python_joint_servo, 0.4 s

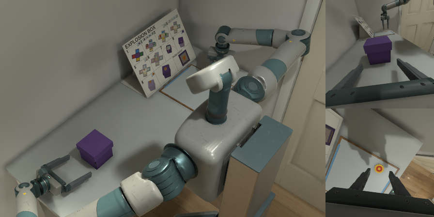R joints 110 94 -122 111 -95 79 87, 397 -596 62, -1 1 -100, -93 -36 1, 70. L joints 53 62 -81 88 -26 57 -106, 545 241 43, 0 -94 -34, -100 0 0, 128. Torso joints 693. Base. Camera -356 746 1431, 44 -52 -73, -77 -64 0
right.servo_j([1.915, 1.641, -2.134, 1.941, -1.666, 1.380, 1.520])
right.gripper.move(0.070)
left.servo_j([0.934, 1.075, -1.409, 1.530, -0.456, 0.997, -1.843])
left.gripper.move(0.128)
torso.move(0.693)
base.move(0.000, 0.000, 0.000)

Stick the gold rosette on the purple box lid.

right.servo_j([1.880, 1.630, -2.154, 1.927, -1.686, 1.325, 1.534])
